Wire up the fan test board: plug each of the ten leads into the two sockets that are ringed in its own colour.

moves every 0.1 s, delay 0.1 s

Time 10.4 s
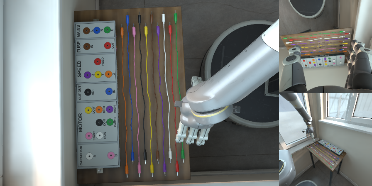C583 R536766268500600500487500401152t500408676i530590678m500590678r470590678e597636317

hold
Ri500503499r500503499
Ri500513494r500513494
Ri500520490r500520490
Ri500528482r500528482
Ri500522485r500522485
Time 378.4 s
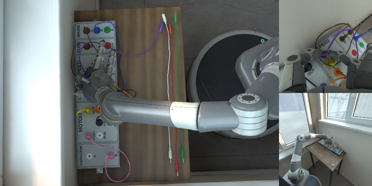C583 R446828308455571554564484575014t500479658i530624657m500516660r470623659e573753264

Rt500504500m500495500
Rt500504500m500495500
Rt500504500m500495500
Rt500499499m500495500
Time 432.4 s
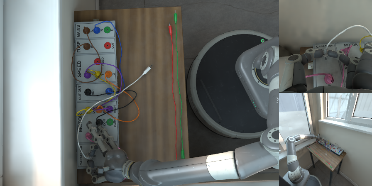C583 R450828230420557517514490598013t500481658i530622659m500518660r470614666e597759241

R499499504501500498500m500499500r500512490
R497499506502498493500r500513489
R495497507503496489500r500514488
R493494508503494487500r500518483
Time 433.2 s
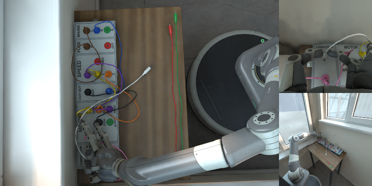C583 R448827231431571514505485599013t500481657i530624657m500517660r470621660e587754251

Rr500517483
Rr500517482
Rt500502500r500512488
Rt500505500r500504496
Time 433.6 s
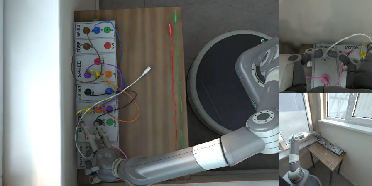C583 R448827230431571513504485599012t500481658i530624657m500516660r470624658e587753252

R499498508r500502498
R498500507t500504500r500502498
Rt500504500
R498503505
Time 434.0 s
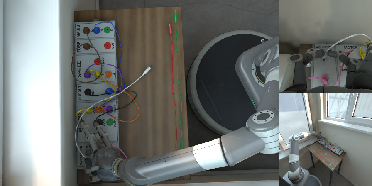C583 R448827231431571514504484599007t500486658i530624657m500516660r470620661e586754252

R499504505500499500500t500499500
R499506505t500505497i500499502m500489495r500502499
R499508505t500513492i500496503m500477486r500496503
R499510505t500520486i500493506m500467476r500492506
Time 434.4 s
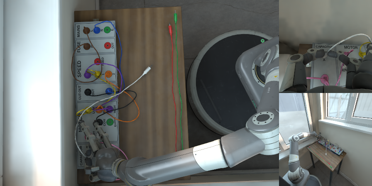C583 R448828231431571515504483598005t500486658i530624657m500515659r470620661e586754251

R499512505i500492506
R499513505i500492506r500492505
R499512504t500521485i500492506m500467476r500492505
R498512504i500492505r500492505
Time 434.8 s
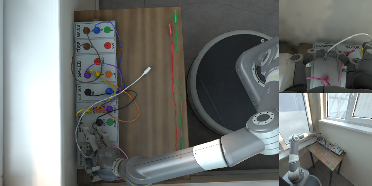C583 R448829231430571513503485599005t500486657i530614665m500515659r470610668e586754251

Ri500492505r500492505
Ri500492505r500492505
Ri500492505r500492504
Ri500492504r500493504
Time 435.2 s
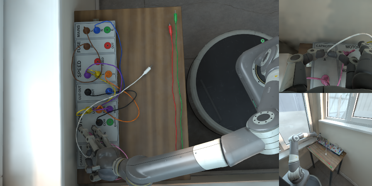C583 R448829231430571513503485599005t500486657i530604671m500515659r470600674e586754251

R498507505i500492504r500495502
R499501505i500493504r500496502
R499499505t500516489i500501500m500472482r500503498
Rt500506495i500514493m500487492r500517491
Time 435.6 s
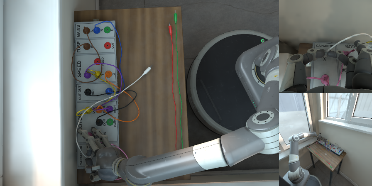C583 R448829231431571513503485599004t500486658i530597675m500514660r470595676e587754252

R498500505t500496499i500517490m500501499r500522487
Rt500494500i500519487m500504500
Rt500495500i500514489m500506501r500513490
Rt500496501i500512491m500506502r500507494
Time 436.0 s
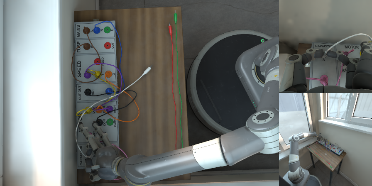C583 R448829232431571513503485599011t500481658i530618662m500516659r470614666e586754252

Rt500498500r500508494
R501499502m500503501r500509492
R503491502r500511491
R507481502r500515486
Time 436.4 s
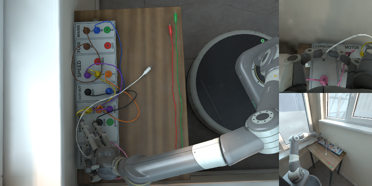C583 R448829231431571513503485599016t500479658i530625657m500519660r470616665e586754252

R510472502r500519481
R511468500m500499500r500513488
R515466506503501497500r500514487
R517472512505500494500m500498499
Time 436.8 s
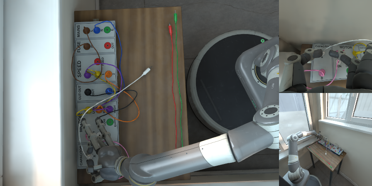C583 R453815233432572513503484599017t500479658i530625657m500520661r470630652e592747257

R520484527507499489500t500501500r500497503
R526494541509498485500r500494506
R529499549510497481500r500494506
R529501551511497477500
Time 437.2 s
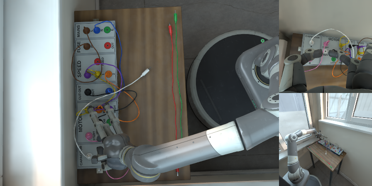C583 R463811246444580519496474597015t500480658i530625657m500518660r470627654e594742263

R529500550511496474500
R529500549510495473500
R529500549509494472500
R528501550508494472500
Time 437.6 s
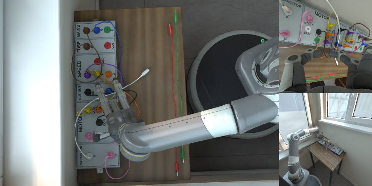C583 R476811268474592530477464591015t500480658i530625657m500518660r470625656e590739272

R528502550506494471500
R528501550505494471500
R528502550504495473500
R528503549503495474500
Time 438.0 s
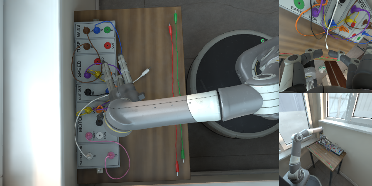C583 R489811290509592537455471584015t500480658i530625657m500518660r470625656e582740276

R526514546501496476500
R522529539500497479500
R516538527500498485500
R510540517501499491500
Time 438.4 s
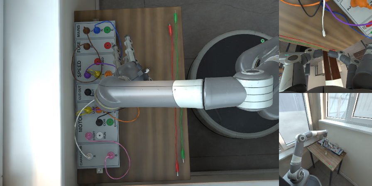C583 R500820308536585539443487581015t500480658i530625657m500518660r470625656e574743280

R504533508501499496500
R501523502
R500511500
hold
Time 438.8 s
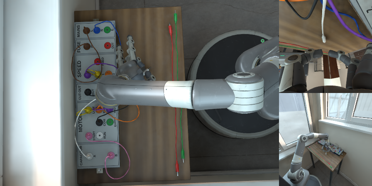C583 R502832311540582540441490580015t500480658i530625657m500518660r470625656e569747279

hold
hold
R498498498500501504500
R496497496501502508500
R497499496501502507500
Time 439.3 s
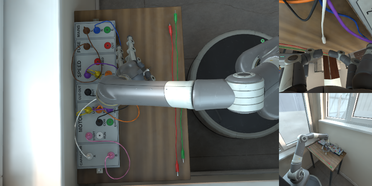C583 R502832311538583540442488581015t500480658i530625657m500518660r470625656e570747279

R497501497501501504500
R498502499
R500501500500500501500
R500500500
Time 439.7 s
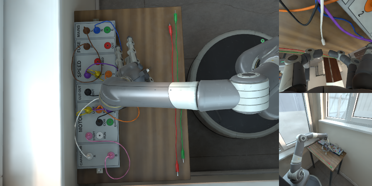C583 R500832310533585541445483582015t500480658i530625657m500518660r470625656e572745278

hold
hold
hold
R501507500
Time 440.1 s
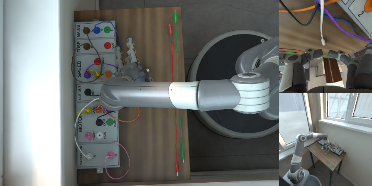C583 R500832310533585540445483581015t500480658i530625657m500518660r470625656e572745278

R501515500
R500519500
R500519500
R500516500
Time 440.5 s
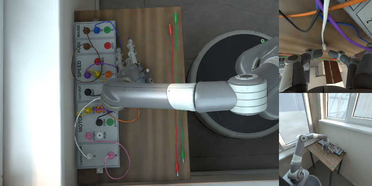C583 R500839310533585541445483582015t500480658i530625657m500518660r470625656e571747277

R499513500i500499501
R498510501t500504500i500497503m500495500
hold
R498504502t500504500
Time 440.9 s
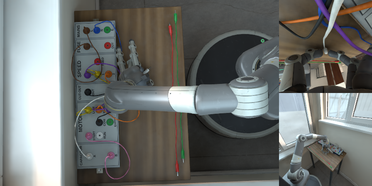C583 R501842310530585543447478582012t500481658i530629652m500516660r470625656e571747276

Rt500504500m500495500
Rm500495500
Rt500504500
Rt500502498i500494505m500494497r500497503
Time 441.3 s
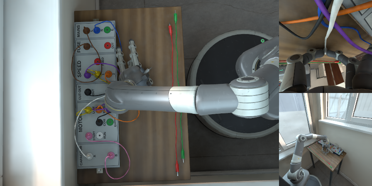C583 R501842310530585543447478582004t500485658i530629653m500512661r470625656e572747276

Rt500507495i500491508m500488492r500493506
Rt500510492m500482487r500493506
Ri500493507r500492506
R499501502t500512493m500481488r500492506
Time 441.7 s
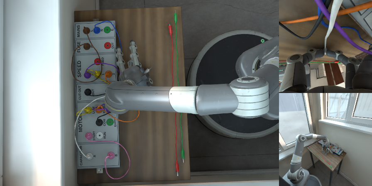C583 R501842310529585543447477582004t500485658i530628653m500512660r470619662e572747276

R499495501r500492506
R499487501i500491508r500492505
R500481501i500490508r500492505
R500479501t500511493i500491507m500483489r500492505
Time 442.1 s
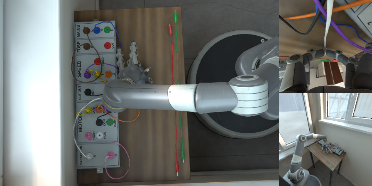C583 R500838310532585541445481582004t500485658i530621660m500512660r470609669e572746277

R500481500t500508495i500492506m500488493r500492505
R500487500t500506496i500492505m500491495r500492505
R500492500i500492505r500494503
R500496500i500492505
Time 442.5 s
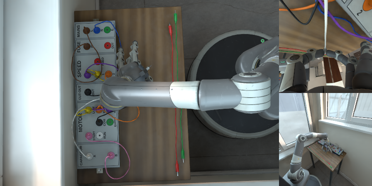C583 R500831310533585540445482582004t500484658i530609668m500512660r470599675e573745279

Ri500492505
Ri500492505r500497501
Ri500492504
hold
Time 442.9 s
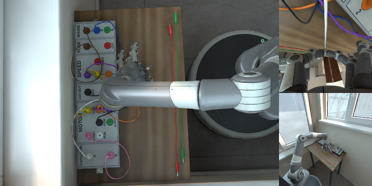C583 R500831310533585540445483582004t500484658i530602673m500512660r470596676e573745279

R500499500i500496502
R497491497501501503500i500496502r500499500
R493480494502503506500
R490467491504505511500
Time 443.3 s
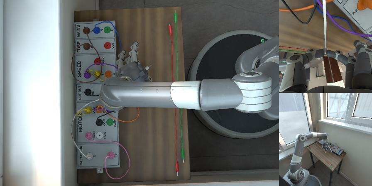C583 R499828309531586541446480582004t500484658i530596676m500512660r470594676e573744279

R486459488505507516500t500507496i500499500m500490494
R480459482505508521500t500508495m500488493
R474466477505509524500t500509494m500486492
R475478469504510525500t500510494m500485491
